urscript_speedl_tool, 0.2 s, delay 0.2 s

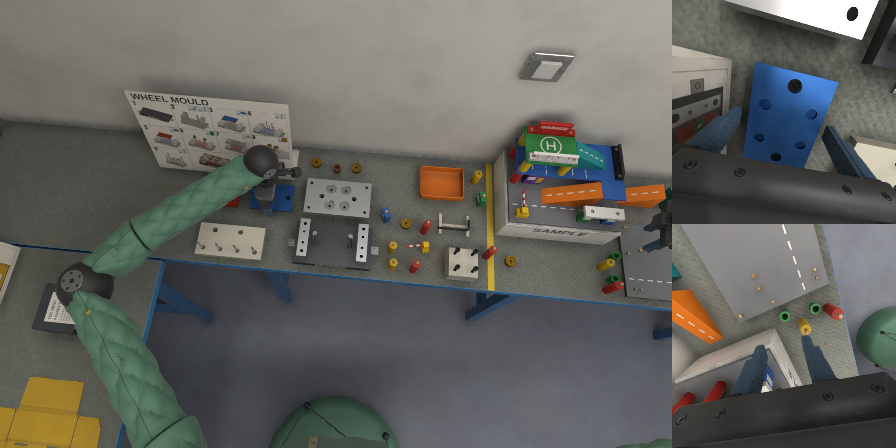R 792 1075 365, 0 100 0, -27 0 -96, 44. L -190 1220 545, 0 100 0, -10 0 -99, 102. Base. Camera 1248, 0 94 35, 100 0 0

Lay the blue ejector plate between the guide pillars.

speedl(in_tool([0.000, 0.000, 0.000, 0.00, 0.00, 0.00]), a=5) # right
rq_move(154) # right
speedl(in_tool([0.004, 0.000, 0.003, -0.01, -0.01, 0.00]), a=5) # left
rq_move(106) # left
set_base([0.000, 0.000, 0.00])
